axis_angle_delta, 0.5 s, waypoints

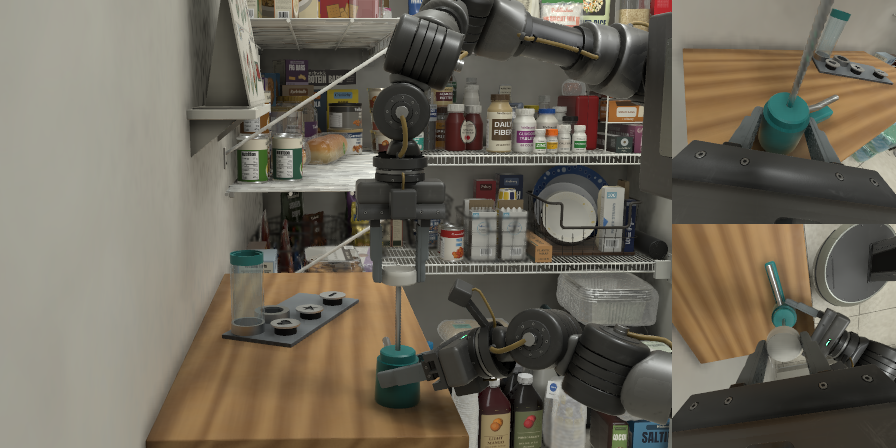R 536 30 176, 0 0 -100, -100 2 0, 45. L 533 32 42, 75 -54 -37, -58 -81 0, 58. Camera 670 1042 415, -5 -98 -17, -100 5 0

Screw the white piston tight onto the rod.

right position: 0.0 -0.1 0.0; rotation: 0.00 0.00 -1.00 64.5; gripper: 3.5
left position: 0.0 0.1 0.0; rotation: 0.27 0.42 0.86 0.1; gripper: 4.8
